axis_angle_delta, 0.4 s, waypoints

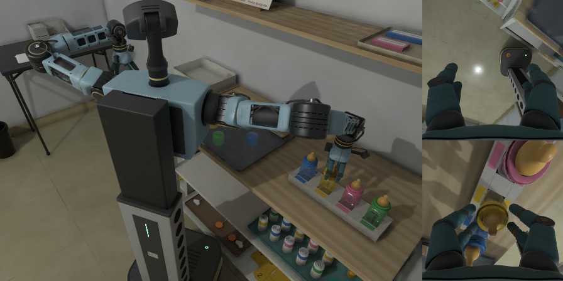R 202 -611 127, 0 0 -100, -100 4 0, 54, tips 19 -35 131, 19 35 131, -19 35 131, -19 -35 131. L 329 341 289, 0 0 -100, 0 -100 0, 112, tips 19 66 131, 19 -66 131, -19 -66 131, -19 66 131. Base. Camera -681 -446 893, 73 27 -62, 34 -94 0

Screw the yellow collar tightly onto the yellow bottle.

right position: 0.0 0.0 0.1; rotation: -0.01 -0.01 1.00 23.2; gripper: 5.5; thumb: 0.0 0.0 0.0; index: 0.0 0.1 0.0; middle: 0.0 0.1 0.0; ring: 0.0 -0.1 0.0
left position: 0.0 0.0 0.0
base: 0.0 0.0 0.0
